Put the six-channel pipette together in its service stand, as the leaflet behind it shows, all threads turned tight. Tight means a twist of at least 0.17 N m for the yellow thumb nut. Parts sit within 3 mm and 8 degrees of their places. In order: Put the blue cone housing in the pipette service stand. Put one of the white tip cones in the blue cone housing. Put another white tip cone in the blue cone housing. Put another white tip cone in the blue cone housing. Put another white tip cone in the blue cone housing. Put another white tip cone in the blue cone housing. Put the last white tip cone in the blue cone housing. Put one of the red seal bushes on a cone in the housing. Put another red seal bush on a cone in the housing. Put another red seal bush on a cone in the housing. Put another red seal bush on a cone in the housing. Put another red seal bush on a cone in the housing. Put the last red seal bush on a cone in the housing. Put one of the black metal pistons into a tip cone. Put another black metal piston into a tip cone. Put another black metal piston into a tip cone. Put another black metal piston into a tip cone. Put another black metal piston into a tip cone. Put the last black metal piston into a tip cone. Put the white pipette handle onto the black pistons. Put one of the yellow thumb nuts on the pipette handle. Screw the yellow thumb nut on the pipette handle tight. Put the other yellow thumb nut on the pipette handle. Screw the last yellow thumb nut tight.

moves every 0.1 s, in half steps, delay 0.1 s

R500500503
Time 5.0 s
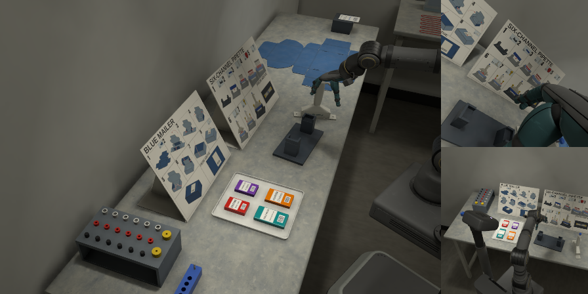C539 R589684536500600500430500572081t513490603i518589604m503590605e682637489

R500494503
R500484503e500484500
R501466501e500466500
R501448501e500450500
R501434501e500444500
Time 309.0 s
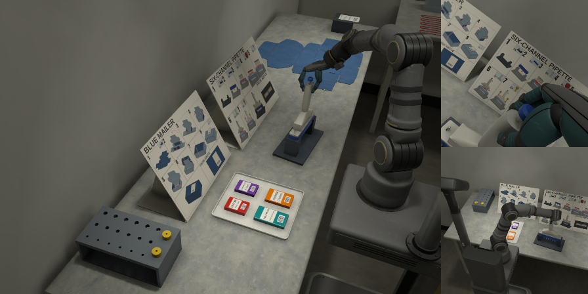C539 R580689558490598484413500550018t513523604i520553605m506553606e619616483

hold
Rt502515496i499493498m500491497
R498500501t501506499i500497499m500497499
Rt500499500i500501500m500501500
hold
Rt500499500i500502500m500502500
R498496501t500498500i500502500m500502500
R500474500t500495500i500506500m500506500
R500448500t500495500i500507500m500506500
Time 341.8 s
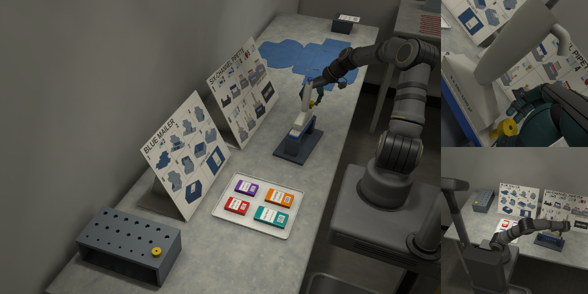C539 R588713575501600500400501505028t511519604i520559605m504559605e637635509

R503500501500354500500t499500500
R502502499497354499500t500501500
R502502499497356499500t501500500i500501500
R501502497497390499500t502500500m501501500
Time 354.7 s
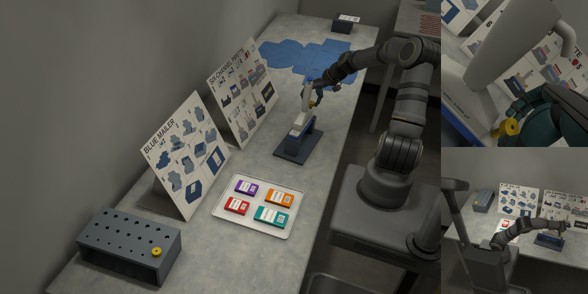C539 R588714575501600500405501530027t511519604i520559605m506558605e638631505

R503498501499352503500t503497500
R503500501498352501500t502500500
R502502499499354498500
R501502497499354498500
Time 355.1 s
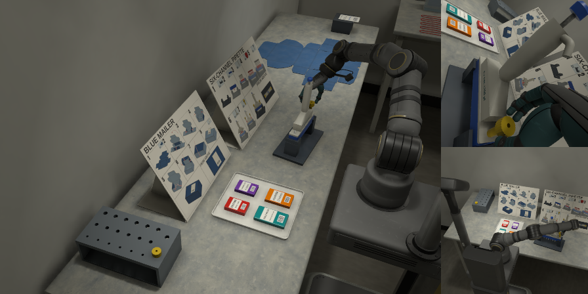C539 R589713575500600501414500450031t513517604i520560605m505561605e634649519

R500502496497382499500
R499502496497426499500i500499500
R499500496t500505500i500494500m500494500
Rt500511500i500489500m500489500
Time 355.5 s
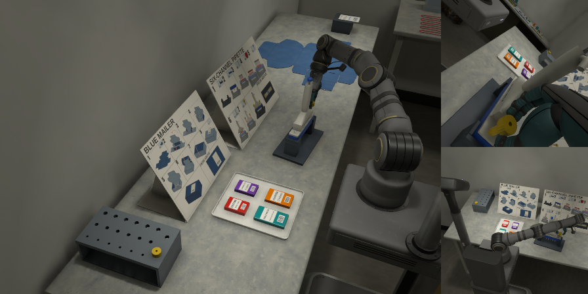C539 R589714575500600500450500414028t513518604i520559605m505560605e621662525

Ri500495500
Rt500501501m500495500
R498500501500528500500t500504498i500496498m500498498
R498500501502574499500t501514495i499491497m499494496
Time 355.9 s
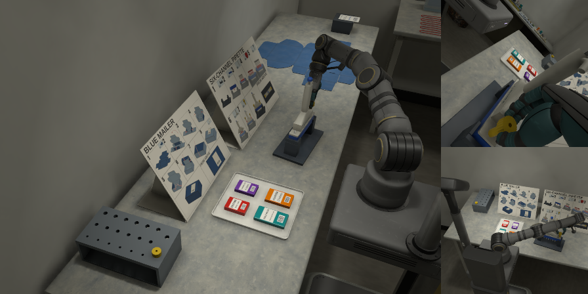C539 R589714575500600500448500414020t513522605i520554606m506554606e622661524

R500500500502614499500t502523491i498488496m499490495
R500498500500638500500t502523492i498488496
R499498498498646501500i498487496m500489496e584390422
R499498498498650501500
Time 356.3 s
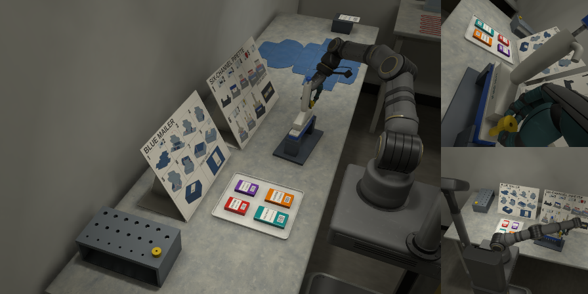C539 R589714575501600500406501465016t512524604i521553605m505553605e637645516

R499498498501650502500t504522492
R499500498501648502500
R501500497500646500500
R501502497500642500500
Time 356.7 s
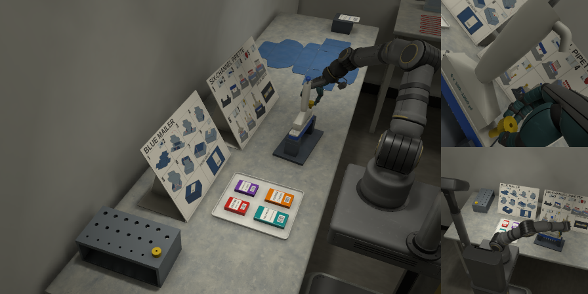C539 R589714575501600499411501546016t511524604i521552605m506553605e637629502

R501500497502620499500
R499498498503578501500
Rt504513496i498494498m500494497
R498498501t500501500i500499500m500499500
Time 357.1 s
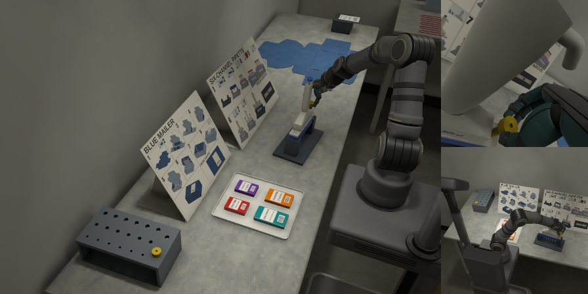C539 R589714575500600499446501584016t511524604i521552605m506553605e626621494

R497500499500484500500t500499500i500501500m500501500
R497500499499442498500t500498500i500501500m500501500
R497500499500402500500t501498500i500502500m500502500
R499496503501374502500t500498500i500503500m500502500
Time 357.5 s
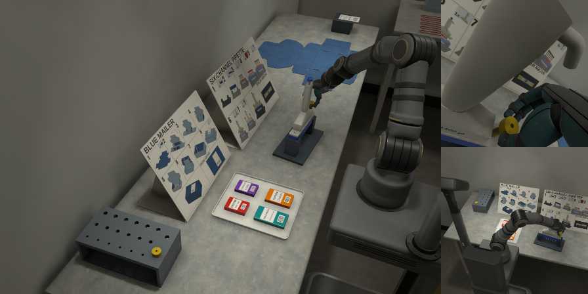C539 R589714574502600499428502569021t511521604i521554605m506556605e632624498

R500494504501362504500t501495500i500507500m500505500
R501496504501356504500t501496500
R503498501499354503500i499504500
R503500501498352501500t501500500
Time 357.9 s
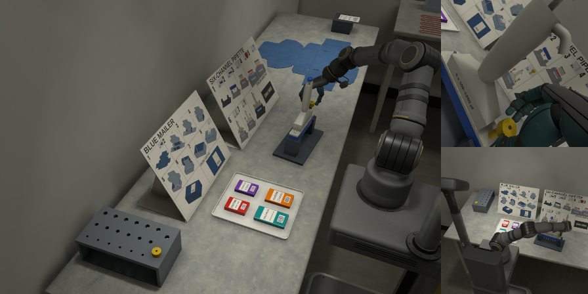C539 R588713575500600500400500498031t512517604i521560605m506560605e640639511

R502502499500352500500
R501502497499352498500
R500502496497368499500
R500502496497410499500
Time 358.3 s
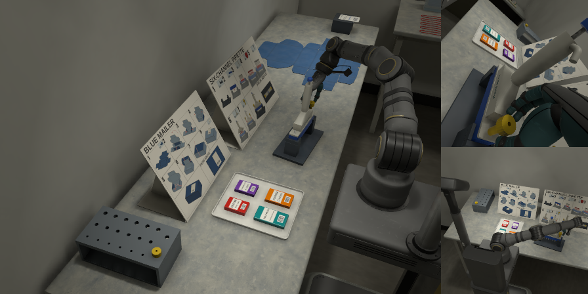C539 R589714575500600501433501425031t512517604i520560605m506561605e628657523

R499500496497452499500
hold
hold
hold
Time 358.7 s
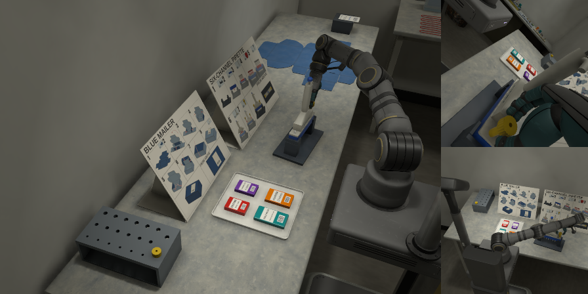C539 R589714575500600500450500413031t512517604i520561605m506561605e621662525

hold
Rt500501500i500498500m500498500
Rt500506500i500493500m500493500
R500500500t500511500i500489500m500489500
R500500500500506500500t501506499i500497499m500497499
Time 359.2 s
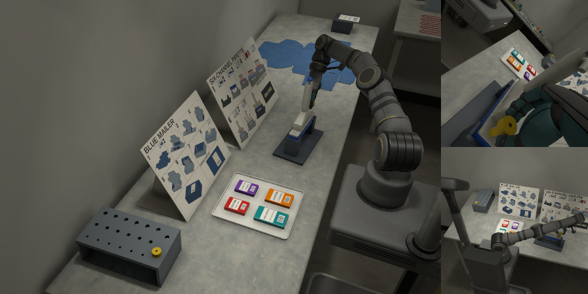C539 R589714575500600500450500413021t512522604i520555606m506555606e621662525

R498500501500546500500t502513496i499495498m499495497
R498500501502590499500t503521492i498491496m499492495
R499498498502624499500t503522492i498489496m499491496
R499498496500640500500i498488496m500491496
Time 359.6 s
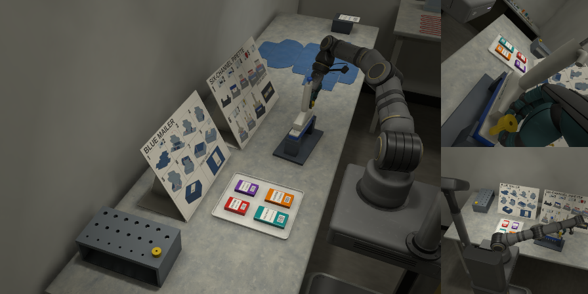C539 R589714575501600501422501437016t512525603i520554605m505553604e632653521

R499498496498648501500
R499498496499650503500m500491497
R499498496501650502500t503522492
R499500496500648500500
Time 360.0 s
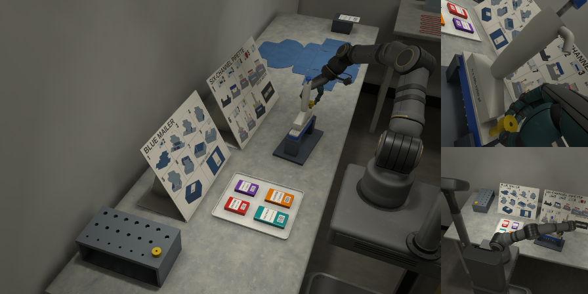C539 R589714575501600500401501515016t511524604i520553605m505553605e640635508

R499500498500642500500
R499502498500636500500
R499498498503604501500
R497496499503564501500t505520493i499490497m500492496
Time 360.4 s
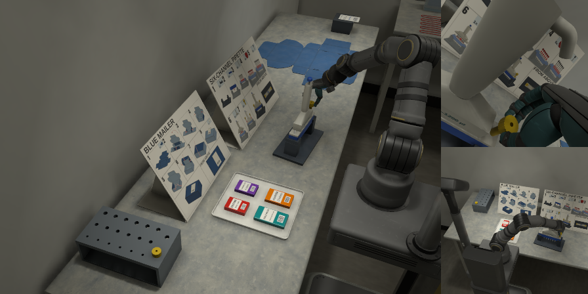C539 R589714575501600499438502578016t510525604i520553605m505553605e629623496

R498496501503528501500t503509498i499496499m500496499
R496498501502506499500t500499500i499500500m500499500
R496500500500470500500i500501500m500501500
R496500500500430500500t500499500i500501500m500501500
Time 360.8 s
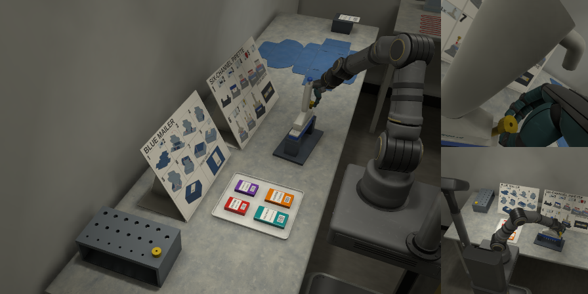C539 R589714575501600500444501583019t510522604i519555605m505554605e627622495

R498500501500392500500t500499500i500502500m500502500
R499496503501370502500t500497500i500504500m500503500
R499494503501358502500t501495500i500505500m500505500
R501496502501354502500t502496500i500503500
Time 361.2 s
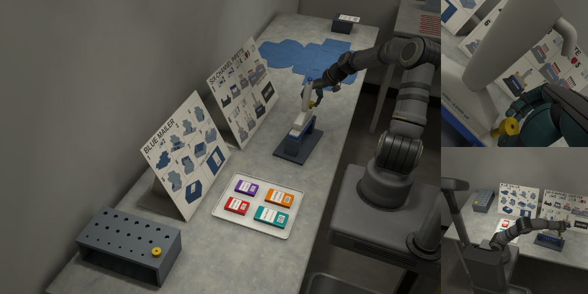C539 R588714575501600500405501532027t510519604i520558605m505558605e639632505

R503500501501352502500t503497500i500502500
R503502501498354501500t502499500
R502502499498354501500t501501500
R502502499497354499500
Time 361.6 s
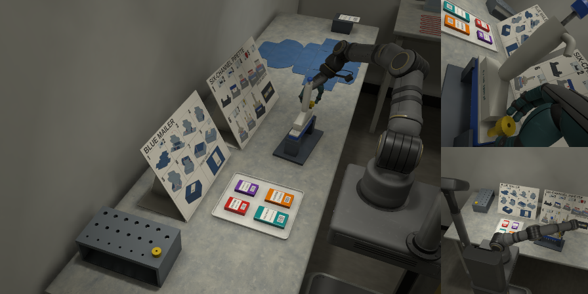C539 R589714575500600501412500452031t513517604i520560605m505561605e636649519

R500502496497378499500
R500502496497422499500
R498500494499462498500t500505500i500495500m500494500
R499498496t500510500i500490500m500489500
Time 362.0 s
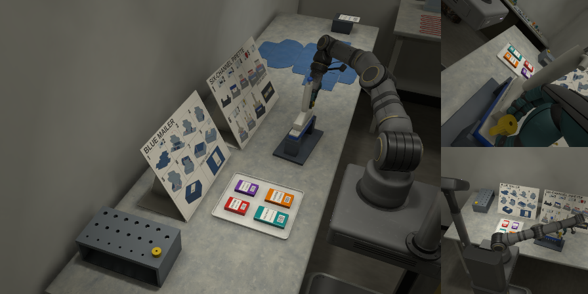C539 R589714575500600500449500414028t513519604i520559605m505559605e622662525

Rt500502500i500499500m500499500
Rt501510498i500496499m500496498
R498500501500524500500t502518494i499493497m500493496
R498500501500568500500t502523492i499490497m499490496
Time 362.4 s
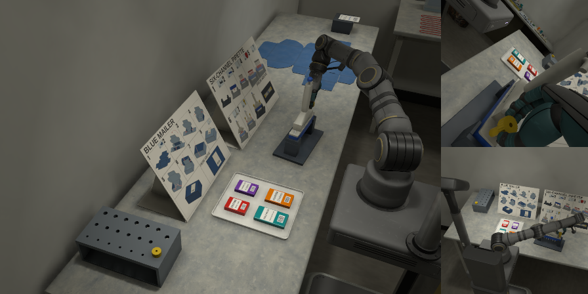C539 R589714575500600500449500414018t513524604i520555605m505555605e622662525

R498498501500610500500t502521492
R499498498500636500500t502521492i498489497m499489496e609396438
R499498496500646500500
R499498496498648501500
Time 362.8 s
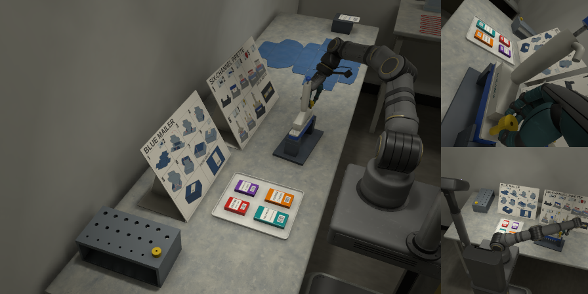C539 R589714575501600501407501464016t513525604i520554605m504554605e638647517

R499498496499648503500t502521492
R499500498501648502500
R501500497500646500500
R501502497500640500500
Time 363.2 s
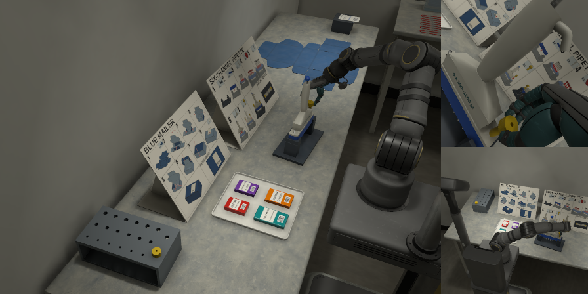C539 R589714575501600499410501544016t511525604i520554605m504554605e639630503

R499500498500622500500
R500498500503582501500
R496496501503544501500t503514496i499493498m501493498
Rt501503499i500498499m500498499
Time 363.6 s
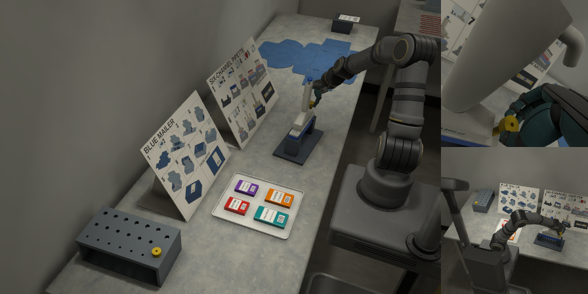C539 R589714575500600499446501584016t511525604i520554605m504554605e627622495

R498498501500492500500t500499500i500501500m500501500
R498500501499450498500t500499500i500502500
R498500501500410500500t500499500i500502500m500502500
R498498501500378500500t500498500i500503500m500502500
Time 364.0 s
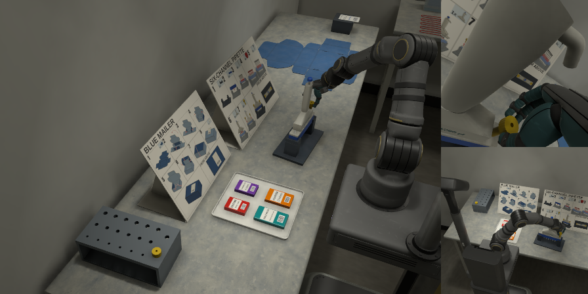C539 R589714575502600499430502572021t511523604i520556605m504556605e632624497

R499494503501362504500t501495500i500504500m500504500
R501494504501356504500t501495500m501504500
R503498503501354502500t501496500i500502500
R503500501500354500500t501499500
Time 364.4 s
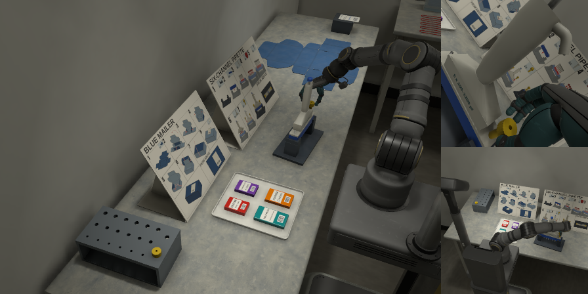C539 R589713575501600500400501502030t512517604i520560605m505560605e642638510

R502502499498352501500i500501500
R502502499498352501500
R501502497497360499500
R499502496497400499500
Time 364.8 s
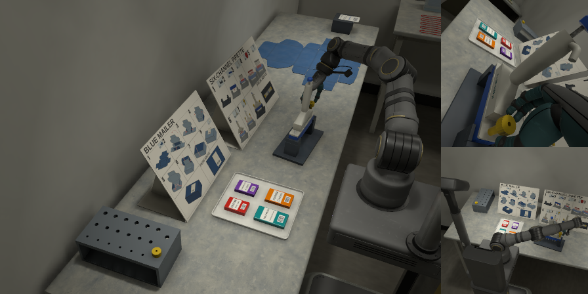C539 R589714576500600501424500435031t513517604i520560605m505560605e634652520

R498500494497444499500
hold
hold
hold
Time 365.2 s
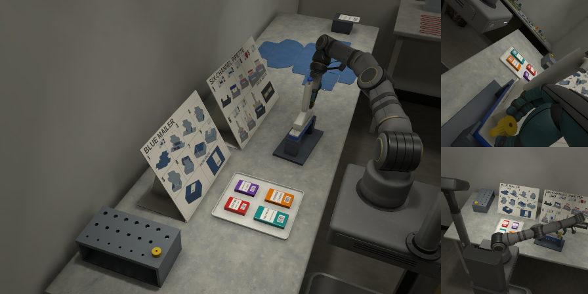C539 R589714575500600500450500413031t513517604i520560605m505560605e622663525

hold
Rt500505500i500495500m500495500
R498500501t500511500i500490500m500489500
Rt500503500i499499500m500498500
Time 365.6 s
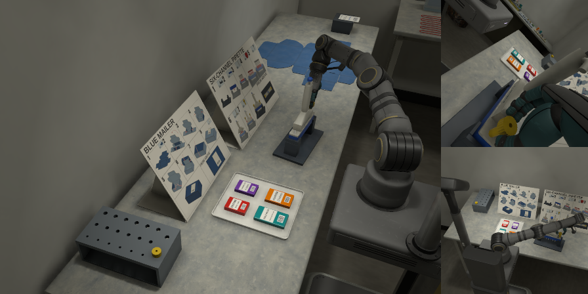C539 R589714575500600500450500413022t513521604i521556605m505556605e622663525

Rt501512497i499496499m500495498
Rt502523491i498491496m500492495
R497500499500506500500t503529487i498487495m500488493
R497500499502532499500m499489495
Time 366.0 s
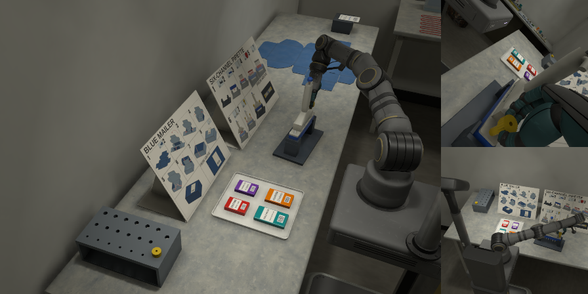C539 R589714575500600500450500413016t512525603i520554604m505553604e622663525

R497498499502564499500t504528488i498486496m499487495
R499498496500588500500
R499498496500600500500
R499500496500604500500
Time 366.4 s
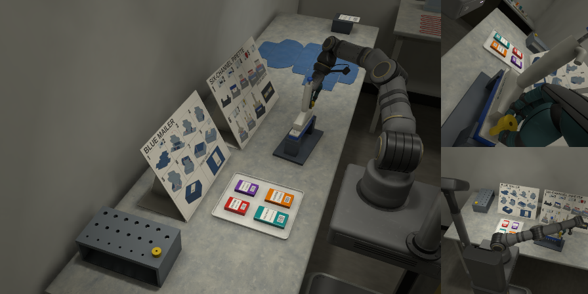C539 R589714575500600500420501440016t512525604i520554605m505553604e633653521

R497500499500606500500
R497500499500606500500
R497500499498606501500e532426437
R499500498500606500500
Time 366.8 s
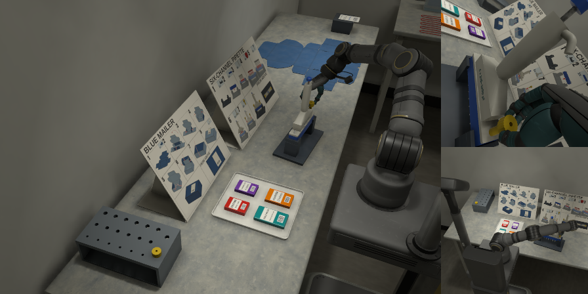C539 R589714575501600500400501495016t512525604i520554605m505553604e641640511

R499500496501606502500
R497500497500606500500
R497500499500606500500
R497502499500606500500
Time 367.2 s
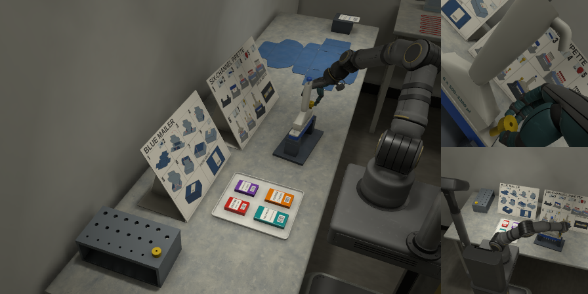C539 R589714575501600499414501552016t511525604i520553605m505553605e639629502

R497500499502600499500
R497500499502572499500
R498498501503542501500t508528488i498487495
R498498501
